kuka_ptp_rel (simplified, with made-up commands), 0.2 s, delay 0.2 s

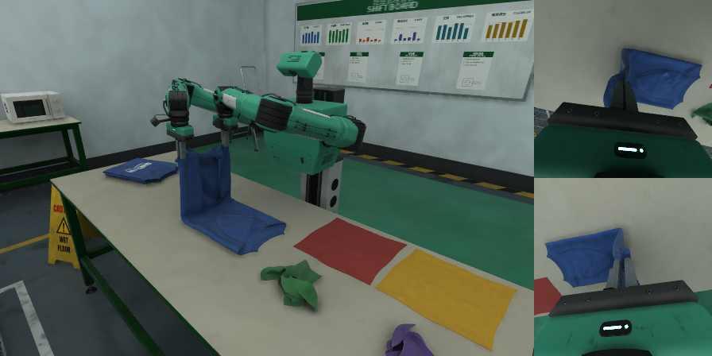R joints 115 37 -103 99 108 -94 -123, 579 -183 1098, 0 -8 -100, 5 -100 8, 7. L joints 107 -7 -82 99 106 -88 111, 355 -195 1099, 0 -8 -100, -5 100 -8, 2. Torso joints 606. Base. Camera 1163 841 1459, -67 -64 -37, -70 72 0

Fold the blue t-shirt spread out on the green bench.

R: PTP_REL {A1 -0.12, A2 0.09, A3 -0.03, A4 -0.21, A5 -0.10, A6 -0.03, A7 -0.29}
R: GRIP(7.1)
L: PTP_REL {A1 -0.08, A2 -0.17, A3 -0.07, A4 -0.38, A5 -0.05, A6 0.00, A7 -0.22}
L: GRIP(0.0)
SET_base({forward 0.4, left 2.0, turn_left 0.01})
